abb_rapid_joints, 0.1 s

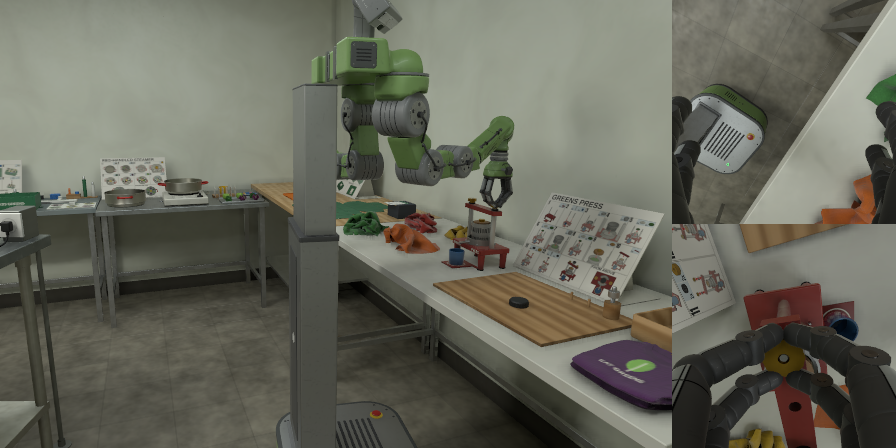R joints -33 34 46 34 118 150 -26, 547 111 236, 0 0 -100, -100 5 0, 0, tips 19 -8 145, 18 7 145, -18 9 145, -18 -9 145. L joints 100 -12 82 46 111 158 -133, 5 618 201, 0 0 -100, 81 59 0, 126, tips 18 74 147, 18 -74 147, -18 -74 147, -18 74 147. Torso joints 748. Base. Camera -349 -1427 530, 20 95 -22, 98 -21 1
T_ROB_R: MoveAbsJ [-33.4,33.6,46.1,33.8,117.8,150.4,-26.0], vmax, fine, tool0;
T_ROB_R: g_MoveTo 0.0;
T_ROB_R: Set_thumb [19.0,-7.5,144.6];
T_ROB_R: Set_index [18.4,7.4,145.4];
T_ROB_R: Set_middle [-18.4,8.6,144.8];
T_ROB_R: Set_ring [-18.4,-9.0,144.9];
T_ROB_L: MoveAbsJ [100.3,-11.6,82.5,45.8,110.8,158.5,-133.1], vmax, fine, tool0;
T_ROB_L: g_MoveTo 126.1;
T_ROB_L: Set_thumb [18.4,74.0,146.6];
T_ROB_L: Set_index [18.4,-74.1,146.5];
T_ROB_L: Set_middle [-18.4,-74.1,146.5];
T_ROB_L: Set_ring [-18.4,74.1,146.5];
Set_torso [748.5];
Set_base [0.0,0.0,0.0];

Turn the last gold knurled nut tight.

T_ROB_R: MoveAbsJ [-33.4,34.2,43.6,36.4,116.3,152.0,1.4], vmax, fine, tool0;
T_ROB_R: Set_thumb [18.0,-1.3,141.7];
T_ROB_R: Set_index [18.4,-3.6,140.3];
T_ROB_R: Set_middle [-18.4,-2.4,140.8];
T_ROB_R: Set_ring [-18.4,2.0,140.9];
T_ROB_L: MoveAbsJ [100.3,-11.6,82.0,46.2,111.1,158.2,-132.9], vmax, fine, tool0;
Set_torso [749.8];
